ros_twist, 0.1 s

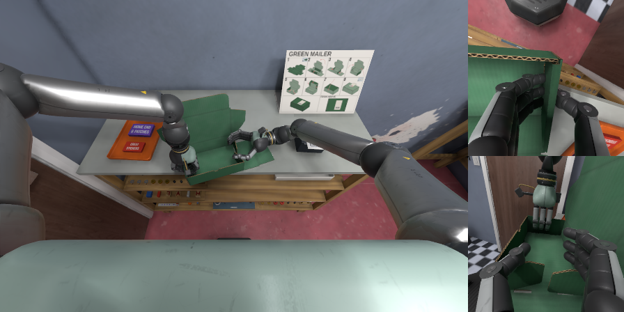R 523 2 908, -27 96 -7, 94 28 21, 54, tips 0 -35 144, 23 36 146, 0 36 146, -23 38 146. L 452 198 860, -3 9 -100, -31 95 9, 4, tips 0 13 143, 23 -8 143, 0 -8 143, -23 -8 143. Base. Head 0 57. Camera 122 1 1468, 54 0 -84, 0 -100 0

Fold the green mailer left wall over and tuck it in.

right_twist: {linear: {x: -0.002, y: -0.004, z: 0.002}, angular: {x: 0.00, y: 0.00, z: 0.00}}
right_gripper: {position: 0.058}
right_thumb: {thumb_x: 0.000, thumb_y: 0.000, thumb_z: 0.000}
right_index: {index_x: 0.000, index_y: 0.000, index_z: 0.000}
right_middle: {middle_x: 0.000, middle_y: 0.000, middle_z: 0.000}
right_ring: {ring_x: 0.000, ring_y: 0.000, ring_z: 0.000}
left_twist: {linear: {x: 0.003, y: -0.009, z: -0.035}, angular: {x: 0.41, y: 0.09, z: 0.00}}
left_gripper: {position: 0.000}
left_thumb: {thumb_x: 0.000, thumb_y: 0.000, thumb_z: 0.000}
left_index: {index_x: 0.000, index_y: 0.000, index_z: 0.000}
left_middle: {middle_x: 0.000, middle_y: 0.000, middle_z: 0.000}
left_ring: {ring_x: 0.000, ring_y: 0.000, ring_z: 0.000}
cmd_vel: {linear: {x: 0.000, y: 0.000}, angular: {z: 0.00}}
head: {pan: 0.00, tilt: 0.00}
